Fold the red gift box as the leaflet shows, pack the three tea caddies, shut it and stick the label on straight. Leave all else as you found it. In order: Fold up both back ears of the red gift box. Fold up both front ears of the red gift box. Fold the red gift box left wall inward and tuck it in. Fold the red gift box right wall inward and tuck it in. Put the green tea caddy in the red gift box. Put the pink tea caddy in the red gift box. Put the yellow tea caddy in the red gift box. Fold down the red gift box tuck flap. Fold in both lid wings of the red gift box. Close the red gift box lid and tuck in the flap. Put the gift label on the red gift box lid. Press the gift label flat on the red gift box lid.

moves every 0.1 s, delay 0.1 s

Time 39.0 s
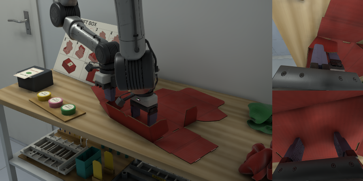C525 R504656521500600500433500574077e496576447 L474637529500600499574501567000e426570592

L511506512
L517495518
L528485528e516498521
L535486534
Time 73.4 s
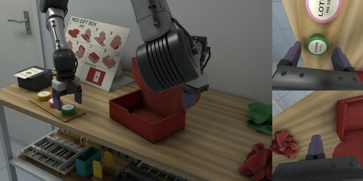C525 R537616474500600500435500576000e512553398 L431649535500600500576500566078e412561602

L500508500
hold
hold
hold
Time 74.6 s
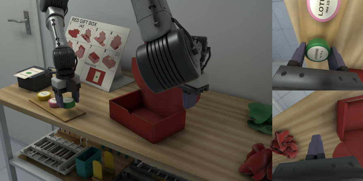C525 R537616474500600500435500576000e512553398 L432641535500600500576500566057e411558605

L548477484
L558493480
L562500479
L562501480
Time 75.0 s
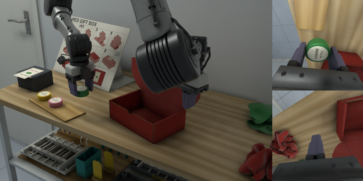C525 R537616474500600500435500576000e512553398 L449630529500600500576500565057e417563601

L560501480
L560501480
L561500480e545515474
L561500480
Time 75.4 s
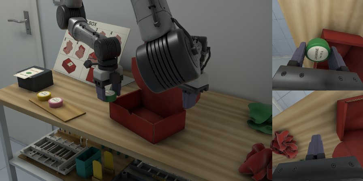C525 R537616474500600500435500576000e512553399 L476630519500600500576500565057e433573588

L560500481
L560500480
L560500480
L556500481
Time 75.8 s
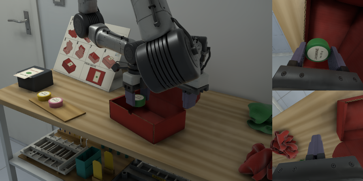C525 R537616474500600500435500576000e512553399 L505631509499600500576500565057e458577572

L535500489
hold
L499500501
hold
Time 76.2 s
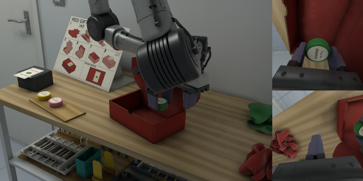C525 R537616474500600500435500576000e512553399 L517631505500600500576500565057e465576567

L500503500
L500520500
L499537500
L499544500
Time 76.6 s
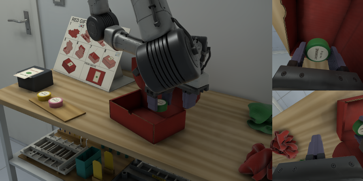C525 R537616474500600500435500576000e512553398 L517634505500600500576500565057e465576567

L499543500
L500531500
L500518500499500500516
L500508500
